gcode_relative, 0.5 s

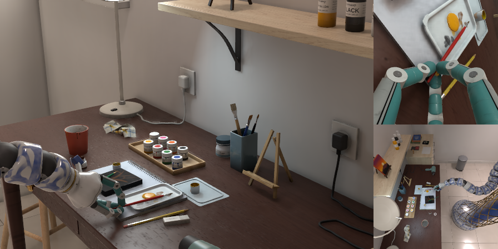R 558 323 30, 51 57 -64, 86 -34 38, 2, tips 0 -8 146, 8 5 146, -9 4 147. Camera 997 -959 711, -19 92 -33, 98 19 -2

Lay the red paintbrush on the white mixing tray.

G91 G1 X0.1 Y0.1 Z-0.5 A0.0 B0.0 C0.0 S9.8
M100 (thumb) 0.0 -7.7 2.5
M100 (index) 7.5 5.2 1.6
M100 (middle) -9.2 4.4 3.3
